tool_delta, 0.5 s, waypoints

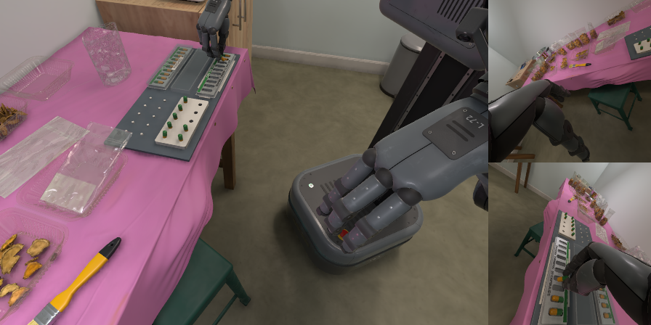R -72 412 736, 3 100 -1, -55 1 -83, 2, tips 16 38 124, 25 59 126, 6 54 124, -13 40 63. L 153 270 162, 0 100 0, 93 0 37, 96, tips 17 13 122, 29 -106 123, 6 -107 125, -18 -107 121. Camera 1206, 0 78 62, 100 -1 0

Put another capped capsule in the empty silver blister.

R496491507502502502498t502506499i500495498m500501500r500500500 L500500500
